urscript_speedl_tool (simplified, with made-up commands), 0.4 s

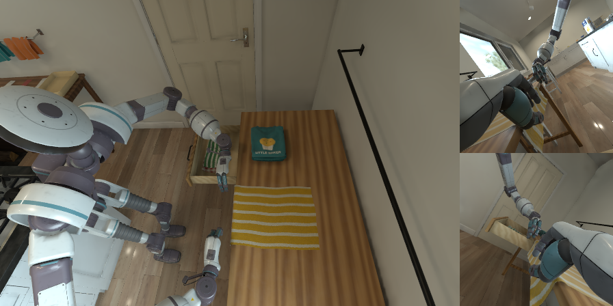R -191 1091 290, 10 81 57, 16 -58 80, 23, tips 22 37 153, 29 80 154, 6 79 154. L -162 1092 563, 2 81 -58, -2 58 81, 24, tips 21 -36 153, 30 -80 155, 6 -80 155. Base. Camera 1886, -10 81 58, 99 12 0

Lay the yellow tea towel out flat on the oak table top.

right: speedl(in_tool([-0.006, -0.048, -0.034, 0.00, 0.00, 0.00]), a=5)
right: rq_move(205)
right: set_thumb([0.000, 0.000, 0.000])
right: set_index([0.000, 0.000, 0.000])
right: set_middle([0.000, 0.000, 0.000])
left: speedl(in_tool([-0.007, 0.048, -0.035, 0.00, 0.00, 0.00]), a=5)
left: rq_move(203)
left: set_thumb([0.000, 0.000, 0.000])
left: set_index([0.000, 0.000, 0.000])
left: set_middle([0.000, 0.000, 0.000])
set_base([0.000, 0.000, 0.000])
